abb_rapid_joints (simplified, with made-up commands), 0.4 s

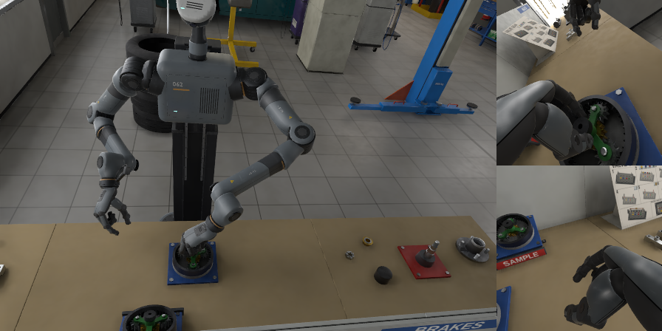R joints -21 38 -19 128 3 -49 92, 478 -239 113, 34 53 -77, 78 -62 -9, 23, tips 17 19 124, 26 73 125, 6 44 75, -13 41 67. L joints 62 46 -84 97 81 -33 -13, 549 9 74, 0 -1 -100, -28 96 -1, 22, tips 19 -26 123, 25 -67 124, 6 -64 124, -14 -42 56. Torso joints 733. Base. Camera 1276 1 1034, -77 16 -62, 10 99 13
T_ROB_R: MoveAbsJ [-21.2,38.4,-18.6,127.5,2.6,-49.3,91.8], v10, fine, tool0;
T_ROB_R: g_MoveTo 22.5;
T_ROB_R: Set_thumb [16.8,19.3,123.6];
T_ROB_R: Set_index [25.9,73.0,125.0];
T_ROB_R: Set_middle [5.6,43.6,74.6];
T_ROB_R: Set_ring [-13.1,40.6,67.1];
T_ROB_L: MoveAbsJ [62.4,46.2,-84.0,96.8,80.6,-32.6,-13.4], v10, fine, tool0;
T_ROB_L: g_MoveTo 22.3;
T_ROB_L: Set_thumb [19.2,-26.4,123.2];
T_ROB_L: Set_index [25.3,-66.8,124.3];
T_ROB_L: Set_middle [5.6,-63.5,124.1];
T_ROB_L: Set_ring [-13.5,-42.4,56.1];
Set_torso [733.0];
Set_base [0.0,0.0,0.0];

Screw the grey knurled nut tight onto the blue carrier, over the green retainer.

T_ROB_R: MoveAbsJ [-21.4,38.4,-18.6,127.7,2.5,-49.3,91.8], v10, fine, tool0;
T_ROB_R: g_MoveTo 23.1;
T_ROB_R: Set_thumb [16.9,19.2,123.6];
T_ROB_R: Set_index [25.2,73.1,124.9];
T_ROB_R: Set_middle [5.6,43.8,74.2];
T_ROB_R: Set_ring [-13.1,40.7,67.1];
T_ROB_L: MoveAbsJ [62.8,45.6,-83.3,95.8,85.6,-34.2,-20.7], v10, fine, tool0;
T_ROB_L: g_MoveTo 6.1;
T_ROB_L: Set_thumb [14.3,-51.3,114.2];
T_ROB_L: Set_index [24.3,-51.9,119.5];
T_ROB_L: Set_middle [5.6,-53.6,120.1];
T_ROB_L: Set_ring [-13.3,-42.0,56.8];
Set_base [-0.2,0.0,0.0];
